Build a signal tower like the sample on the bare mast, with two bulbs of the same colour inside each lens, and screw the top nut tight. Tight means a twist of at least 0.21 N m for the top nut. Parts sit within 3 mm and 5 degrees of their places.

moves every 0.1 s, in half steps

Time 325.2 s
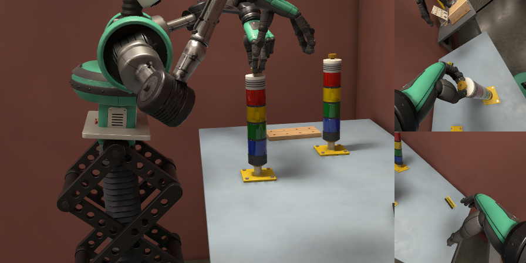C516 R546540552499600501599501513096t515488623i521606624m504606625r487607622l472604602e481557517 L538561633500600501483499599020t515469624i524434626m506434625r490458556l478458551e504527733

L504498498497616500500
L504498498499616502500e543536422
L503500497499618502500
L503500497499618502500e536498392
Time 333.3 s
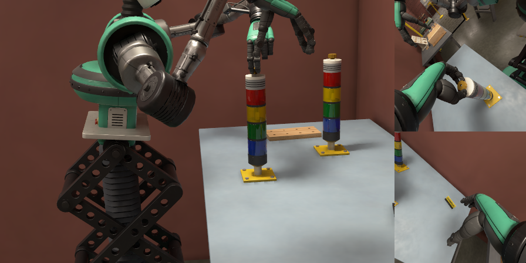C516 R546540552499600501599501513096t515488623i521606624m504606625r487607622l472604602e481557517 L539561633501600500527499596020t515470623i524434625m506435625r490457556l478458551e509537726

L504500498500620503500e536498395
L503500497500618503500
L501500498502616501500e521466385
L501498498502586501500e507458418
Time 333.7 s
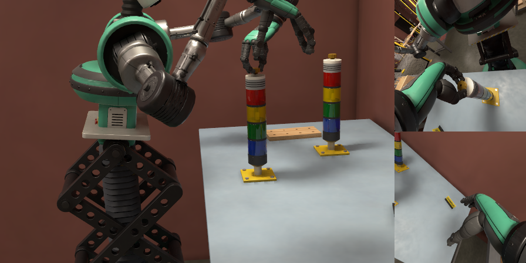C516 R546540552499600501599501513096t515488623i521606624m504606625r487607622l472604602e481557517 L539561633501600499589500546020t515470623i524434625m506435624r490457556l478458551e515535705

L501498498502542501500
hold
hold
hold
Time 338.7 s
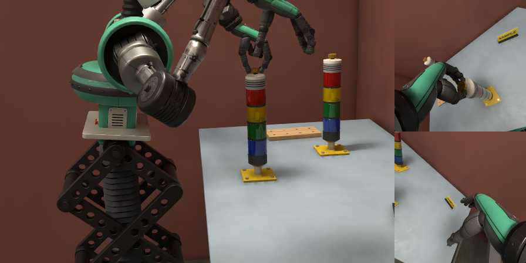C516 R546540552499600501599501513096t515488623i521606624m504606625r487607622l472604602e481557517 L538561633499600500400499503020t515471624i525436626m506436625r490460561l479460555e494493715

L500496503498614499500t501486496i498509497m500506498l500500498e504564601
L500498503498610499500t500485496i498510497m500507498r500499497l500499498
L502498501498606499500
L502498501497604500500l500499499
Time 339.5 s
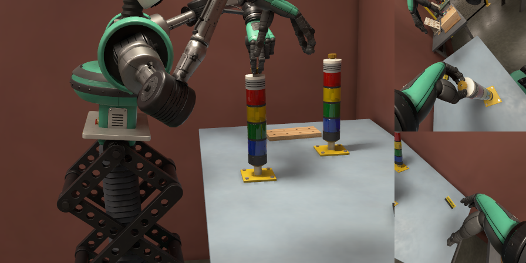C516 R546540552499600501599501513096t515488623i521606624m504606625r487607622l472604602e481557517 L539561633501600500498500600019t516470624i524435626m506436625r490459557l478459551e504525731

L501500498499618502500
L501498498500620500500e546524398
L501498498502620501500
L501500498502620501500
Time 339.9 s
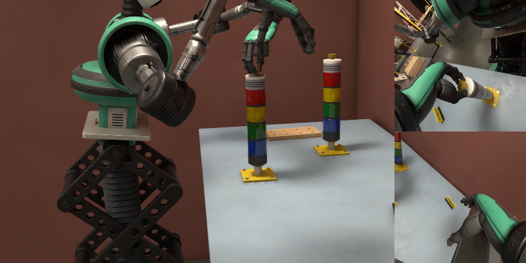C516 R546540552499600501599501513096t515488623i521606624m504606625r487607622l472604602e481557517 L539561633501600500572499569019t516470624i524435626m506436625r490458556l478459551e513532713

L500500500500602503500e517498396
L500498500502560501500t498487496r500499500
hold
hold
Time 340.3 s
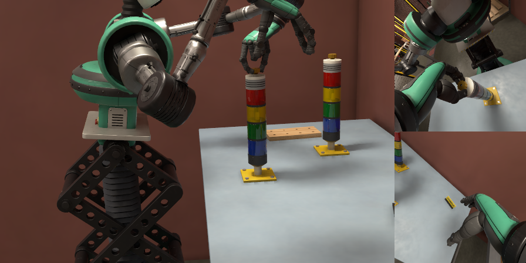C516 R546540552499600501599501513096t515488623i521606624m504606625r487607622l472604602e481557517 L539561632500600499596500529019t516470624i524435626m506436625r490457556l478459551e515531700

hold
hold
L500498500502498501500t500489497i498509498m500507498
Lt500495499i499504499m500503499
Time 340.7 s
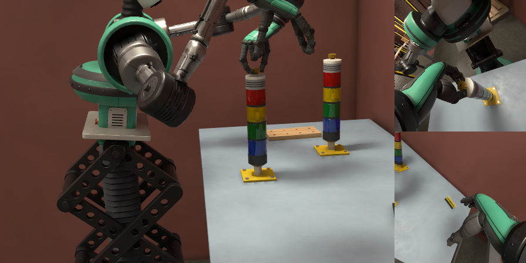C516 R546540552499600501599501513096t515488623i521606624m504606625r487607622l472604602e481557517 L539561633500600500596500529020t515470624i524435626m506435625r490457556l478459551e515531700

Lt500501500i500499500m500499500
Lt500501500
Lt500502500i500498500m500498500
Lt500502500i500498500m500498500
Lt500504500i500496500m500496500
L500500500500494500500t500505500m500496500r500502504l500501504
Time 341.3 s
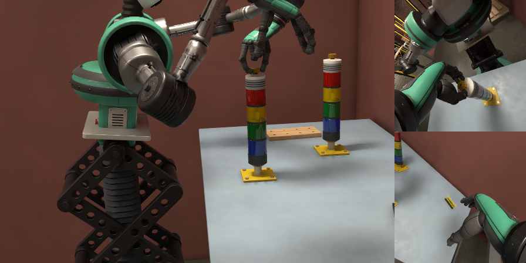C516 R546540552499600501599501513096t515488623i521606624m504606625r487607622l472604602e481557517 L539561633500600500596500530028t515474624i524430626m506431626r490457556l478459551e515531700

L500500500500458500500r500501504l500501503
L500500503500418500500r500502507l501502506e488502585
L499500504500392500500
L498498506500386500500i499500499r500501505l500500503
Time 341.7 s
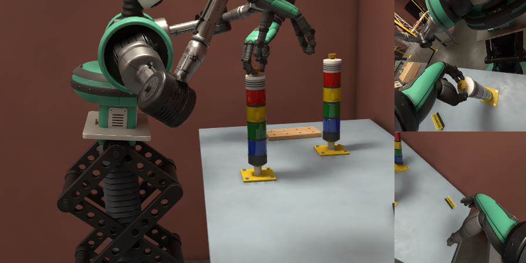C516 R546540552499600501599501513096t515488623i521606624m504606625r487607622l472604602e481557517 L539562633500600501565499576033t515477624i524429626m506429626r490460563l479461557e513532713

L497498503500386500500r500500502l500500502e459478601
L496498502497386500500r500500502l500500502
L497496500497388500500e448448577
L496498502497388500500
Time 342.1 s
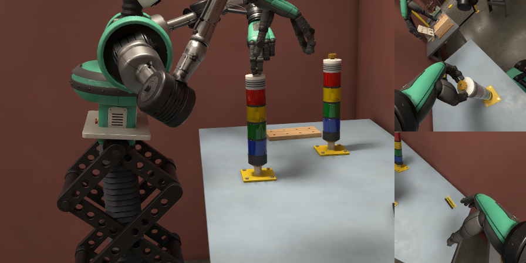C516 R546540552499600501599501513096t515488623i521606624m504606625r487607622l472604602e481557518 L539562633500600501492499600033t515477624i523429625m506429626r490460566l478461559e505525731

L497496500500392500500
L496496499500396500500e459414503
L497498497500396500500
L497498497500394500500
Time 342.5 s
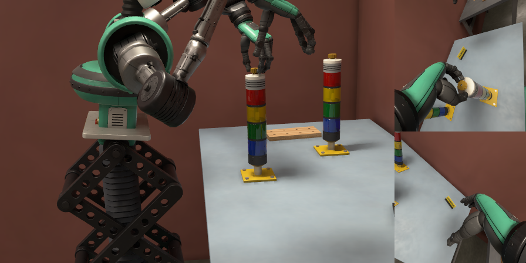C516 R546540552499600501599501513096t515488623i521606624m504606625r487607622l472604602e481557517 L538561633499600500427499568033t515477624i523429625m506429626r490460566l478461559e497509733

L498498499501392498500e482416434
L500498497501388498500
L500500497501386498500e492434396
L500500497503388500500
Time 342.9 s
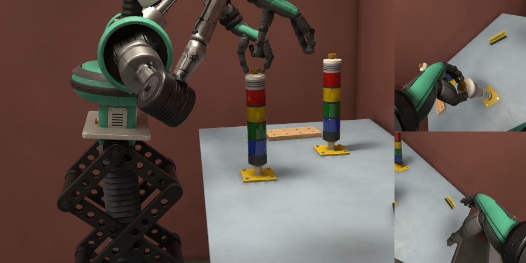C516 R546540552499600501599501513096t515488623i521606624m504606625r487607622l472604602e481557517 L538561633500600499400500497033t515477624i523429625m506429626r490460566l478461559e494494717

L500500500503418500500
L500498500503460500500
hold
hold
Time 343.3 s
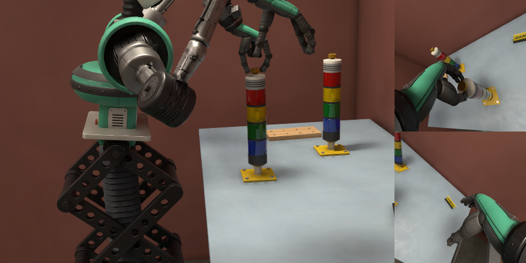C516 R546540552499600501599501513096t515488623i521606624m504606625r487607622l472604602e481557517 L538561633500600500405500470033t515477624i523429625m506429626r490460566l478461559e494491706

hold
L498500499
hold
hold
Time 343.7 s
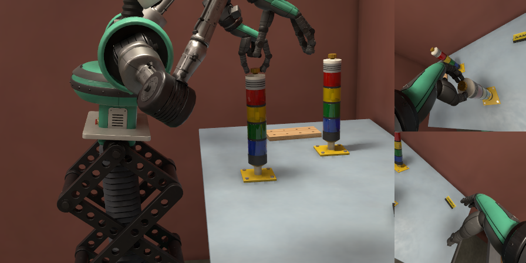C516 R546540552499600501599501513096t515488623i521606624m504606625r487607622l472604602e481557517 L538561633500600500404500470033t515477624i523429625m506429626r490460566l478461559e494491706

hold
Lt500496500i500503500m501505499
Lt500491500i500508500m501510499
Lt500489500i500511500m500511500
Lt500498500i500501500m500501500
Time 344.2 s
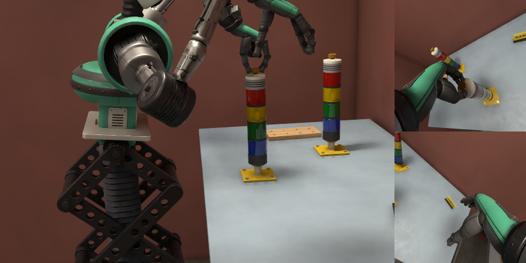C516 R546540552499600501599501513096t515488623i521606624m504606625r487607622l472604602e481557517 L538561633500600500404500470021t515472625i524435626m507436626r490460566l478461559e494491706

Lt501494498i499500499m499501498r500500499l501500499
Lt501488496i499503498m500504497r500500497l501500497
L500500500500514500500t501486495i499505498m500506497e496498512
L502498501500552500500t501486496i499508498m500508498r500500497
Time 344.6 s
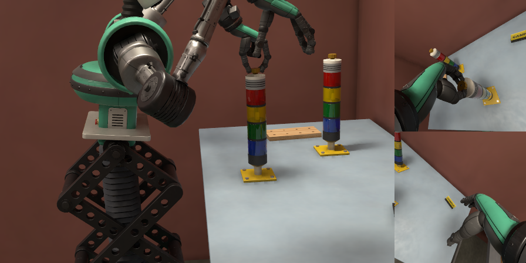C516 R546540552499600501599501513096t515488623i521606624m504606625r487607622l472604602e481557517 L538561633500600500403500477020t515470624i523434625m506435625r490460563l479461557e494491707

L502498501498590499500r500500497l501500498e500530590
L500498503497608500500l501500498
L500498503497612500500r500500497l500500498e505564599
L502498501498610499500r500500497l500500498
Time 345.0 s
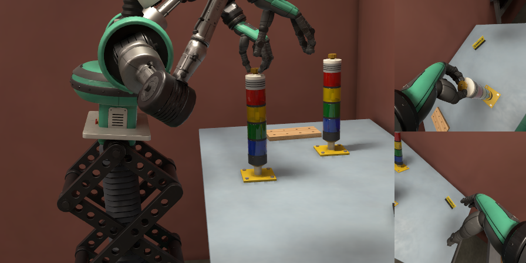C516 R546540552499600501599501513096t515488623i521606624m504606625r487607622l472604602e481557517 L538561633500600500413499549020t516470624i523434625m506436625r490460560l479461555e495500725

L502498501498608499500
L502498501498604499500r500499497l500499498e532602544
L502500501497604500500
L502500501499606502500
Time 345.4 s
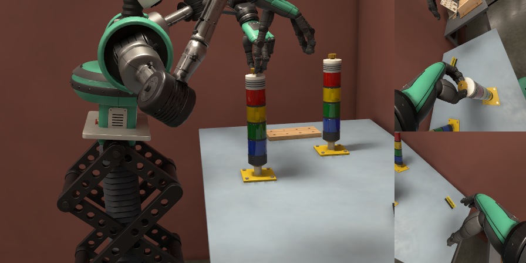C516 R546540552499600501599501513096t515488623i521606624m504606625r487607622l472604602e481557517 L539561633500600500468500595020t516470624i523434625m506436625r490459557l479460552e500518734

L500500500500610500500t499487496r500499499l500499499
L501500498500612500500
L501500498499614502500e546542424
L501500498500614503500t498487496m500507497r499499499l500499499
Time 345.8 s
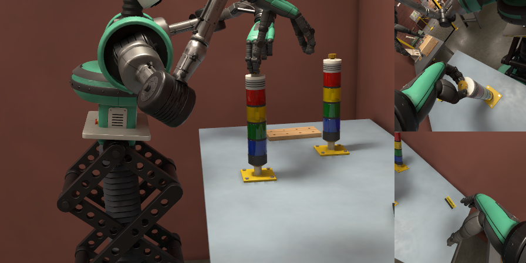C516 R546540552499600501599501513096t515488623i521606624m504606625r487607622l472604602e481557517 L539561633501600499544500590020t516470624i523433625m506436625r490459557l478459551e509531725

L500500500502614501500e536502395
L498500499502614501500
L498500499500608500500e519490394
L500500500502574501500
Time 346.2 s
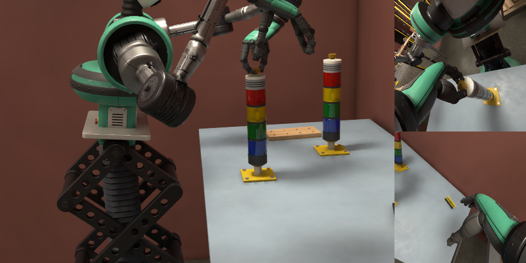C516 R546540552499600501599501513096t515488623i521606624m504606625r487607622l472604602e481557517 L539561632500600498593501535020t515469624i523434625m506435625r490458556l478458551e515532704

L500500500503534500500
hold
hold
hold
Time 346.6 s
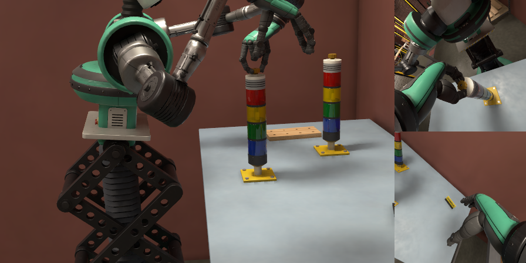C516 R546540552499600501599501513096t515488623i521606624m504606625r487607622l472604602e481557517 L539561632500600499596500529020t515469624i523434625m506435625r490458556l478458551e515531700

hold
L499500502502498501500t499493498i500504499m500504498
Lt500499500i500501500m500501500
Lt500501500i500499500m500499500
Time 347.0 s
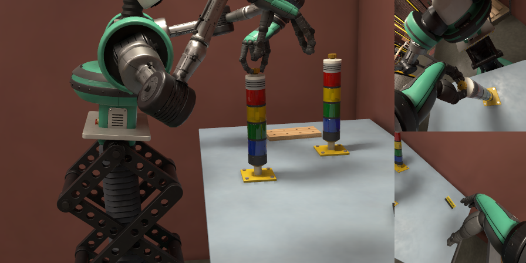C516 R546540552499600501599501513096t515488623i521606624m504606625r487607622l472604602e481557517 L539561633499600500596501530023t515471624i524433625m506434625r490458556l478458551e515531700

Lt500501500i500498500m500498500
Lt500502500i500497500m500498500
Lt500502500i500497500m500497500
L500498500t500503500m500497500
L500498500500494500500i499500500
L500500500501454498500t500503500i500501500r500500503l501502503
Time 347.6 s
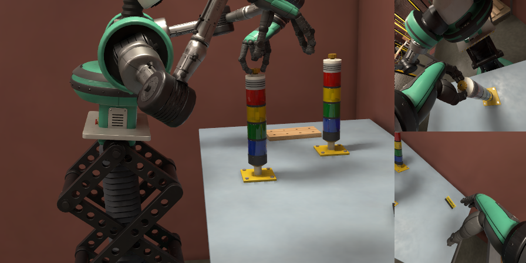C516 R546540552499600501599501513096t515488623i521606624m504606625r487607622l472604602e481557517 L539561632500600500594500533029t515474624i523430625m506430625r490458556l478458551e515531700

L499500502501410498500t500503500i500500501m500499500r500501503l500501503e487500590
L499498504500382500500i500499500r500502507l501502506
L498498506497376500500i500499500r500500504l500501503e462486621
L497500503497376500500r500500503l501502503
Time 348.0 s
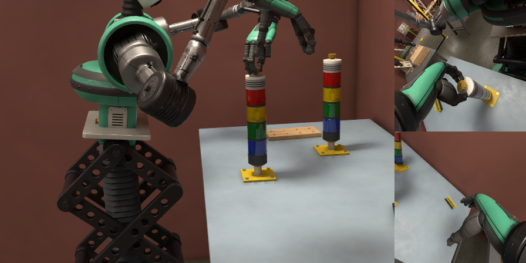C516 R546540552499600501599501513096t515488623i521606624m504606625r487607622l472604602e481557517 L539562633500600501542499591032t514477624i523429625m506429625r490459562l478460556e511530720

L497498500498378499500r500500502l501501503e447454591
L497496500498384499500r500500502
L497496500497390500500r500500502e449424541
L497498500497394500500r500500502l500500501
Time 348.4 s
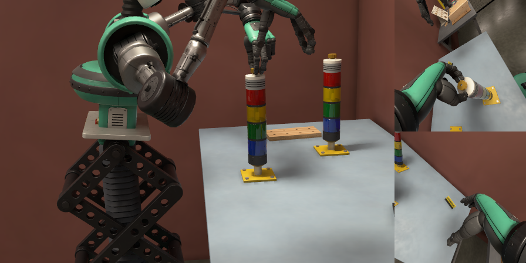C516 R546540552499600501599501513096t515488623i521606624m504606625r487607622l472604602e481557517 L539562633500600500464499593033t514477624i524429625m506429625r490459564l479461559e501519734

L497496500500396500500
L497498497500396500500
L498498496500394500500e475412441
L500500497501390498500
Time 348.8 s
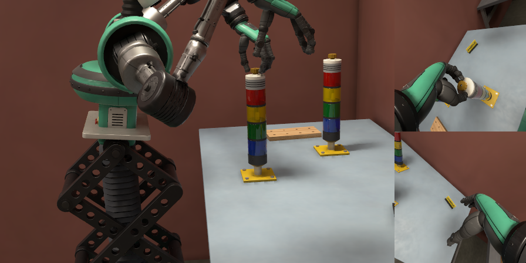C516 R546540552499600501599501513096t515488623i521606624m504606625r487607622l472604602e481557517 L538561633499600499411499545033t514477624i524429625m506429625r490459566l479461559e495502728

L500500497503384500500e488424397
L500498497503390500500
L498498499501428498500
hold
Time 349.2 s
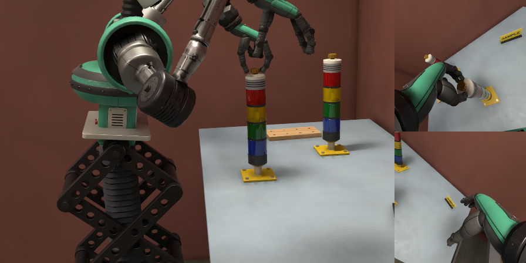C516 R546540552499600501599501513096t515488623i521606624m504606625r487607622l472604602e481557517 L538561632500600499401500486033t514477624i524429625m506429625r490459566l479461559e493491711

hold
L500500503503500500500
hold
hold
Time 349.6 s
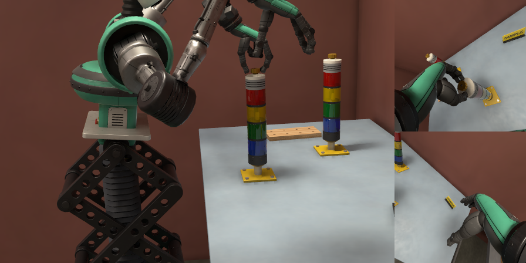C516 R546540552499600501599501513096t515488623i521606624m504606625r487607622l472604602e481557517 L538561633500600500401500485033t514477624i524429625m506429625r490459566l479461559e493491710

hold
hold
hold
Lt501495500i500506500m500506500
L500498500t501489500i500511500m500511500
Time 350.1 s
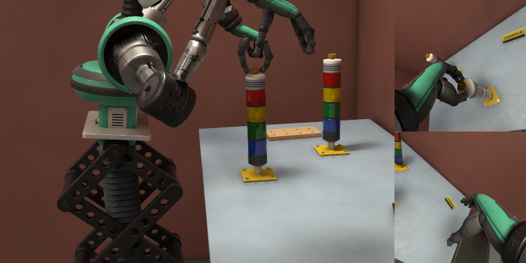C516 R546540552499600501599501513096t515488623i521606624m504606625r487607622l472604602e481557517 L538561633500600500401500485031t515476624i524430625m506430625r490459566l479461559e493491710

Lt501497500i500501500m500501500
Lt501494499i500502499m500502499r500500498l500499498
Lt501488496i499504498m500504497r500500497l501500497
Lt501486496i499507498m500506497l501499497
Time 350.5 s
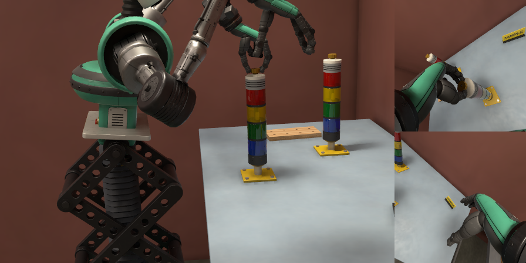C516 R546540552499600501599501513096t515488623i521606624m504606625r487607622l472604602e481557517 L538561633500600500401500485022t516471624i524434625m506434625r490459564l478461558e493491710

L500500500500530500500t501486496i499508498m500508497r500500497l501499497
L502498501499576502500r500500497e501530575
L502498504499606502500l500500498
L500498503498614499500r500499497l500500498
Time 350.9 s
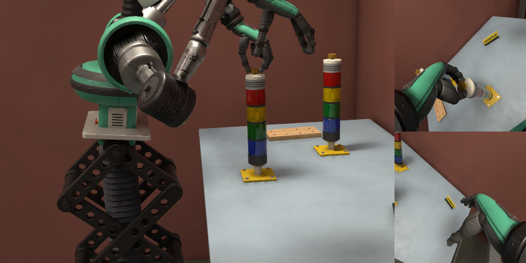C516 R546540552499600501599501513096t515488623i521606624m504606625r487607622l472604602e481557517 L538561633499600500404499528021t516471624i524435625m507435625r490459561l479460555e494496721

L500500503498612499500m499506498l500500498e513578580
L502498501498608499500e526598560
L502498501498608499500t500487496r500499497l500499498e546636542
L502500501497610500500e554646513
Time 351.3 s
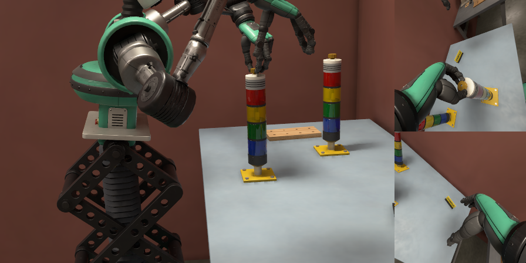C516 R546540552499600501599501513096t515488623i521606624m504606625r487607622l472604602e481557517 L538561633501600501450499587020t516471624i524435625m506435625r490458558l479460553e499516734

L503502503499614502500
L503500500499618502500
L501500498500622500500
L501500498500624500500e545526403
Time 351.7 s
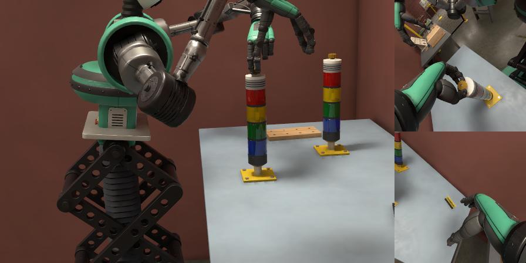C516 R546540552499600501599501513096t515488623i521606624m504606625r487607622l472604602e481557517 L539561633501600500529500596020t516470624i524434625m506435625r490458556l478459551e509534726

L501500498500624500500e539500388
L501500498502624501500
L500500497502616501500t498488497i498509498r500499499l500499499e518470386
L498500499502576501500
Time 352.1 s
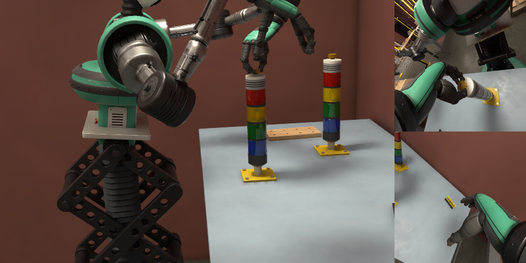C516 R546540552499600501599501513096t515488623i521606624m504606625r487607622l472604602e481557517 L539562633500600499591501542020t516470624i524434625m505435625r490458556l478459551e515533704

L500500500503532500500
hold
hold
hold
